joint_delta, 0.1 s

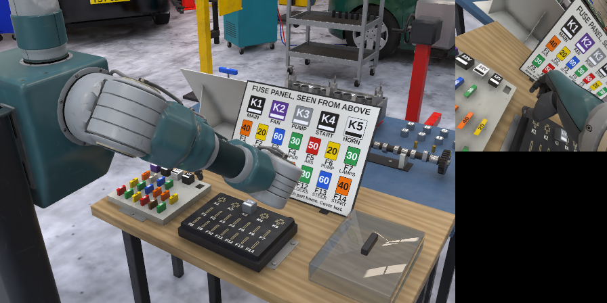R joints 50 20 -78 103 17 -86 77, 505 63 949, 0 1 -100, 100 1 0, 23, tips 15 20 124, 15 73 125, 6 44 74, -10 41 65, -22 40 58. Torso joints 833. Base. Camera -364 -674 1610, 70 53 -47, 59 -81 -4

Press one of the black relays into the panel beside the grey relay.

R509408491407487504506501t500500500i500500500m500500500r500500501l500500501 T501 B500500500
